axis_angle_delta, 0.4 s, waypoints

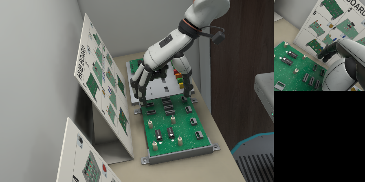R 536 154 78, 5 1 -100, 99 12 5, 112, tips 22 2 177, 34 135 178, 9 135 177, -14 57 94, -30 55 85. Camera 528 809 561, 11 -82 -57, -99 -2 -17

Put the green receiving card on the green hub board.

position: 2.3 -9.4 -0.1; rotation: -0.28 0.96 -0.08 0.6; gripper: 7.6; thumb: -0.1 1.9 0.0; index: 0.0 -1.9 0.0; middle: 0.0 -2.0 0.0; ring: 0.0 0.0 0.0; little: 0.0 0.0 0.0
